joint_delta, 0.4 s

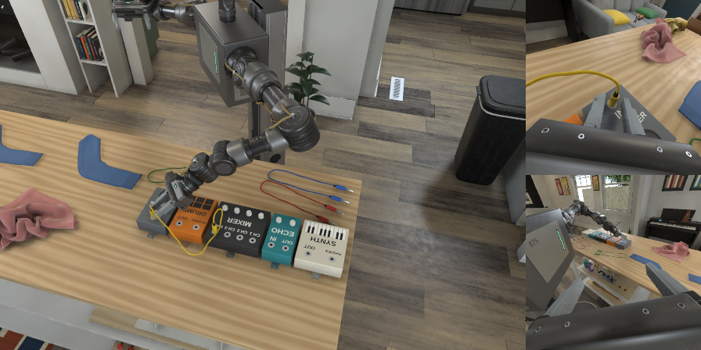R joints 52 64 -5 131 -58 43 -96, 369 -223 317, 3 95 -30, 98 4 20, 110. L joints 20 98 -43 121 -13 -23 -79, 510 539 76, 82 0 -57, 0 -100 0, 28. Torso joints 648. Base. Camera 541 1407 1058, -29 -64 -71, -91 41 0

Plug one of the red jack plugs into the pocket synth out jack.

R498501501501501501500500 L501517495513506501509500 B500500500
